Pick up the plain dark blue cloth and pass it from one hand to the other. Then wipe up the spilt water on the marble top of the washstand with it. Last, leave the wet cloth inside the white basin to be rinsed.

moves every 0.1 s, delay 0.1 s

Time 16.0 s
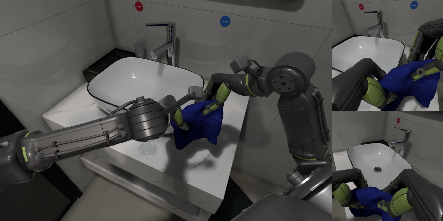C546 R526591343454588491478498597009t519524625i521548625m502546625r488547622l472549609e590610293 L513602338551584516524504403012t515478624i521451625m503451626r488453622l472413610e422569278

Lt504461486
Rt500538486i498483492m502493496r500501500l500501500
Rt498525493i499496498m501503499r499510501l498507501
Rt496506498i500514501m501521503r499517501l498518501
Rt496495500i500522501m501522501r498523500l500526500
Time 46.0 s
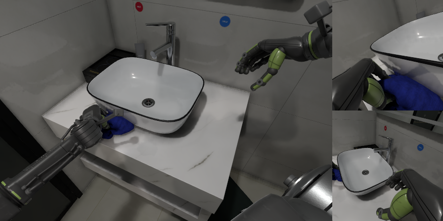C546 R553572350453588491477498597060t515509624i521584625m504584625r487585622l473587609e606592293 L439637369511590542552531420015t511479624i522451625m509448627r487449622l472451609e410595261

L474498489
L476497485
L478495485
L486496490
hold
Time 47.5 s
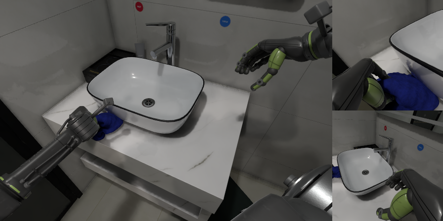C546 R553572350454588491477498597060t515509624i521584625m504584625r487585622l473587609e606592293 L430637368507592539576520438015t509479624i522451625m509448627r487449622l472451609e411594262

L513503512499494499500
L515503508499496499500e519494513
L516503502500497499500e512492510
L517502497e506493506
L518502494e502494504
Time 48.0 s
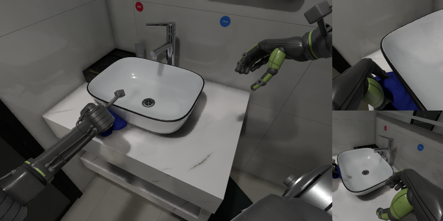C546 R553572350454588491477498597060t515509624i521584625m504584625r487585622l473587609e606592293 L437638372505592538582518445014t508479624i522451625m509448627r488449622l472451609e422591270

L518503492e500494504
L518502492e501493505
L519502492e503496503
L520502492
L519502492
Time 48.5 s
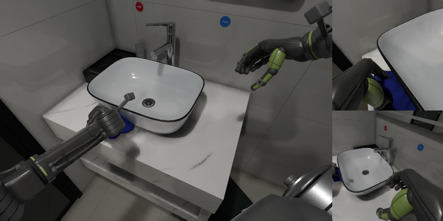C546 R554572350454588491477498597060t515509624i521584625m504584625r487585622l473587609e606592293 L445638368505592538582518445014t508479624i522451625m509448627r488449622l472451609e421587272

L519503492
L519503492
L519502492
L519502492
L519503492
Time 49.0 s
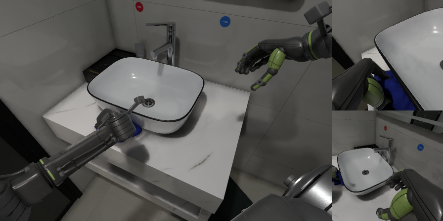C546 R554572350454588491477498597060t515509624i521584625m504584625r487585622l473587609e606592293 L453637364505592538582518445014t508479624i522451625m509448627r488449622l472451609e424589272

L519503492
L518502492
L509502497
L497503503
L488502507e496496501
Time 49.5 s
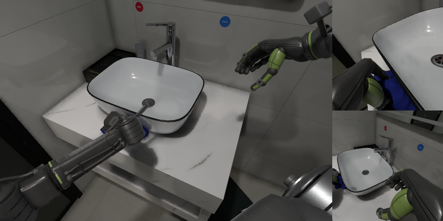C546 R553572350454588491477498597060t515509624i521584625m504584625r487585622l473587609e606592293 L459638362505592538582518445014t508479624i522451625m509448627r488449622l472451609e426591272

L482502508e495495501
L480503509e495496500
L479502509
L479502509
L479502509
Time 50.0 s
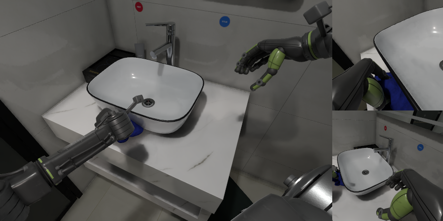C546 R553572350454588491477498597060t515509624i521584625m504584625r487585622l473587609e606592293 L451637366506592538582517445014t508479624i522452625m509448627r488449622l472451609e423589272

L479502509
L479502509
L479502509
L479502508
L478502505502503501500
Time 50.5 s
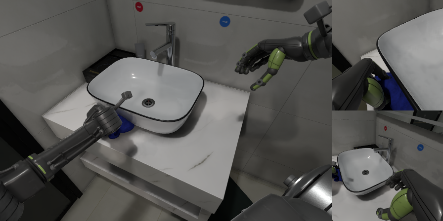C546 R553572350454588491477498597060t515509624i521584625m504584625r487585622l473587609e606592293 L442638371506592538582517445014t508479624i522452625m509448627r488449622l472451609e421587272

L477501501504507502500
L478500494506511503500
L480499489508515504500
L482498485509517504500
L483497484510517504500
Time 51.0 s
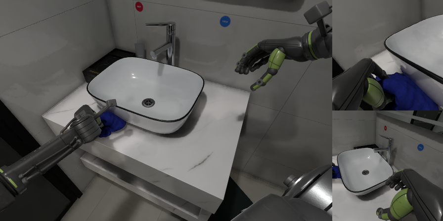C546 R553572350454588491477498597060t515509624i521584625m504584625r487585622l473587609e606592293 L432637369510589545569526433015t510479624i522451625m509448628r488449622l472451609e410588265

L485497484510517504500t508460486
R500499499 L486496485509517504500
L490496489506512503500
hold
hold
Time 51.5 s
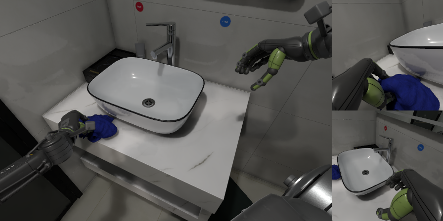C546 R554572350454588491477498597060t515509624i521584625m504584625r487585622l473587609e607592293 L426635363518583553549539422015t512479624i522450625m509448628r488449622l472451609e395589251

L500499500
hold
hold
hold
hold
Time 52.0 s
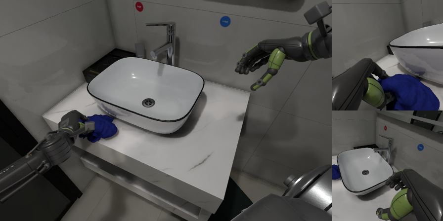C546 R554572350454588491477498597060t515509624i521584625m504584625r487585622l473587609e606592293 L426635363518583553548539422015t512479624i522450625m509448628r488449622l472451609e395589251

hold
hold
hold
hold
hold
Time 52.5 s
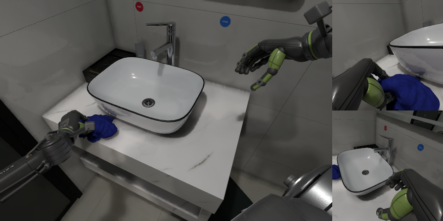C546 R554572350454588491477498597060t515509624i521584625m504584625r487585622l473587609e606592293 L426635363518583553549539422015t512479624i522450625m509448628r488449622l472451609e395589251

hold
hold
hold
hold
hold
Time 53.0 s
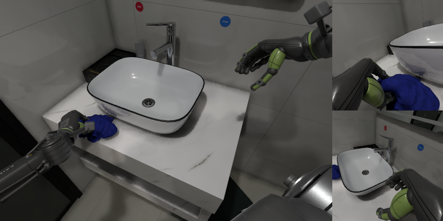C546 R554572350454588491477498597060t515509624i521584625m504584625r487585622l473587609e606592293 L426635363518583553549539422015t512479624i522450625m509448628r488449622l472451609e395589251

hold
hold
L501486497501502501500
L503472494500504502500
L504458492499505502500e483469499
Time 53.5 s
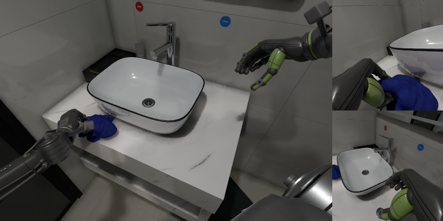C546 R554572350454588491477498597060t515509624i521584625m504584625r487585622l473587609e607592293 L426632362518583552547539421015t512479624i522450625m509448628r488449622l472451609e394588251

L506450491499507502500
L509445493499508503500
L513444496498508503500e491458505
L515446499498507503500e497457510
L518447501498507503500
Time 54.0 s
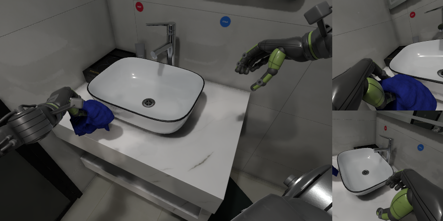C546 R554572350454588491477498597060t515509624i521584625m504584625r487585622l473587609e607592293 L431606359520586547534539414015t513479624i522450625m509448628r488450622l472451609e387569251

L523449505499508503500
L527453509500508503500
L533461516501508504500e519471521
L538469522502508505500e527476527
L542480527503507505500e534486531
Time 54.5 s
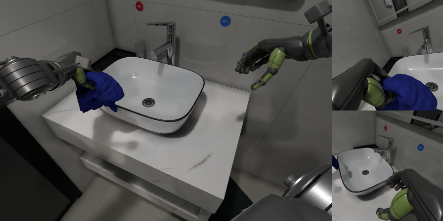C546 R554572350454588491477498597060t515509624i521584625m504584625r487585622l473587609e607591293 L446582365521588543519540410015t514479624i522450625m509449628r488450622l472451609e392550259

L543487530504506504500e538494531
L543493530504506504500e540498528
L544492530505506505500e545499528
L543492530505506505500e548498525
L542497529505506505500
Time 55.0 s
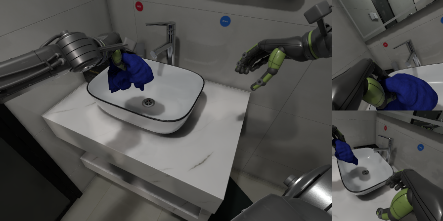C546 R553572350454588491477498597060t515509624i521584625m504584625r487585622l473587609e606591293 L469576382518587546504546411015t515479624i522450626m509449628r488451622l472451609e412546275

L533514523504504504500t504460486
L523532516503503502500e531532512
L509547508
L501553502
L499554499
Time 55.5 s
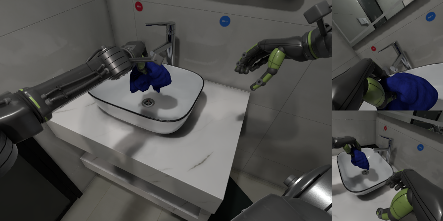C546 R553572350454588491477498597060t515509624i521584625m504584625r487585622l473587609e606591293 L482591391517586548497549413015t515479625i522450626m509449628r488451622l472451609e430556282

L500554498
L500554498
L499552498e517530496
L500544498
L499531499501500501500
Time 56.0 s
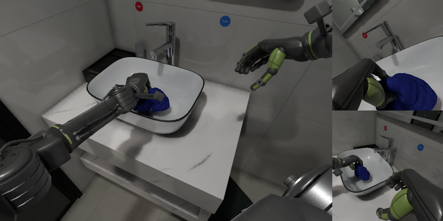C546 R553572350454588491477498597060t515509624i521584625m504584625r487585622l473587609e606591293 L482620391518586548497549413015t515479625i522450626m509449628r488451622l472451609e436574281

L500516498
L499504498
hold
hold
hold
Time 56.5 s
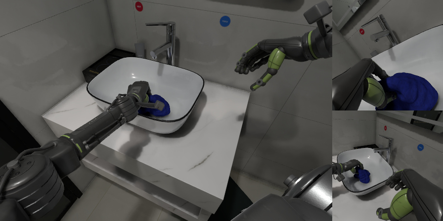C546 R553572350454588491477498597060t515509624i521584625m504584625r487585622l473587609e606591293 L482627391517586548497549413014t515479625i522450626m509449628r488451622l472451609e440580280

hold
hold
L500497499
hold
hold
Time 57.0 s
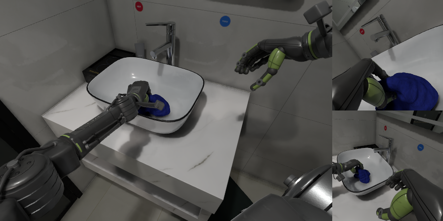C546 R553572350454588491477498597060t515509624i521584625m504584625r487585622l473587609e606591293 L482627391517586548497549413015t515479625i522450626m509449628r488451622l472451609e440579280

hold
L499498499500500500500t503464488i497517492m496512493r500501499l500497500
Lt501479495i499498500m495499497r499489501l498489501
Lt500498499i500481500m496481499r499477501l499477501
Lt500505500i499477500m498477498r500474501l500476500
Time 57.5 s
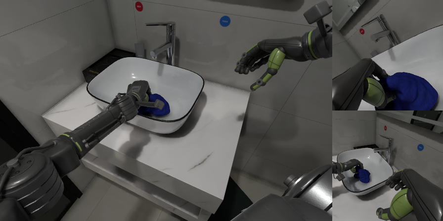C546 R553572350454588491477498597060t515509624i521584625m504584625r487585622l473587609e606591293 L482626391517586548497549413018t515477624i522445627m505444627r487445622l471445610e440579280

Lt500508500i499480498m499478498r501482499
L500499499t500508500i498484497m499486497r501491499l501491499
Lt500503500i500495499m500496499l501494499
L500499498m500502500
L499493497t500509500i501493501m500493501r500490500l501488500
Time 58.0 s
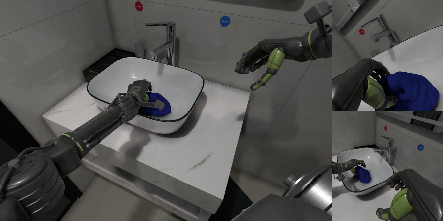C546 R553572350454588491477498597060t515509624i521584625m504584625r487585622l473587609e606591293 L482626392517586548497549413050t515485624i521420625m504420624r488423622l472422609e441579280

L498483495t500511500i500490500m500490500r500488500l500487499
L497471493m500490500
L495461491
L495454490e475473501
L496453490e479470501
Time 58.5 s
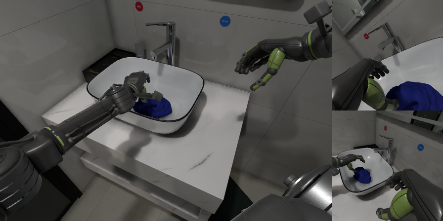C546 R553572350454588491477498597060t515509624i521584625m504584625r487585622l473587609e606591293 L481613389517586548497549413069t515495624i521411625m504411625r488411622l473411609e432574280

L496453490e482472500
L496454490e484473498
L496458491e488473499
L497466492e491477498
L497479494
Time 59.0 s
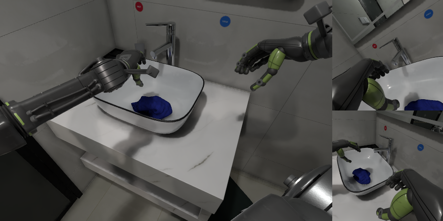C546 R553572350454588491477498597060t515509624i521584625m504584625r487585622l473587609e606591293 L479590384517586548497549413070t515496624i521411625m504411625r488411622l473411609e422559279

L499489497
hold
hold
hold
hold
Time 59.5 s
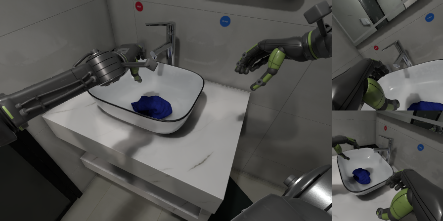C546 R553572350454588491477498597060t515509624i521584625m504584625r487585622l473587609e606591293 L478587384517586548497549413070t515496624i521411625m504411625r488411622l473411609e420556279

hold
hold
L499500498
hold
hold
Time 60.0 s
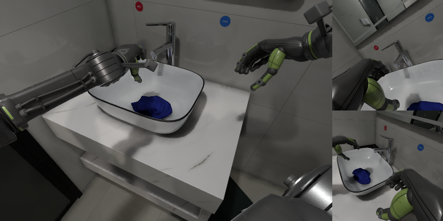C546 R553572350454588491477498597060t515509624i521584625m504584625r487585622l473587609e606591293 L478587383517586548497549413070t515496624i521411625m504411625r488411622l473411609e420556279

L500498499
hold
hold
hold
hold
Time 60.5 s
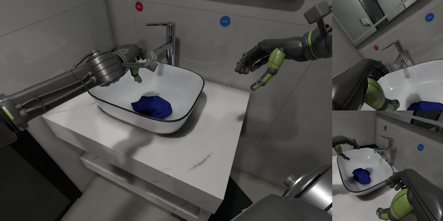C546 R553572350454588491477498597060t515509624i521584625m504584625r487585622l473587609e606591293 L478587383517586548497549413070t515496624i521411625m504411625r488411622l473411609e420556279

hold
hold
hold
hold
hold
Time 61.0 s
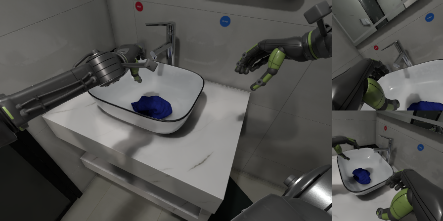C546 R553572350454588491477498597060t515509624i521584625m504584625r487585622l473587609e606591293 L478587383517586548497549413070t515496624i521411625m504411625r488411622l473411609e420556279

hold
hold
hold
hold
hold
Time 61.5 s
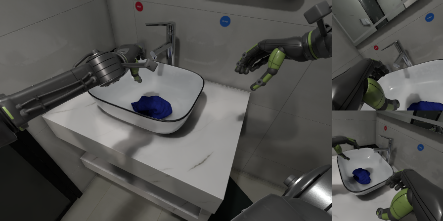C546 R553572350454588491477498597060t515509624i521584625m504584625r487585622l473587609e606591293 L478587383517586548497549413070t515496624i521411625m504411625r488411622l473411609e420556279

done
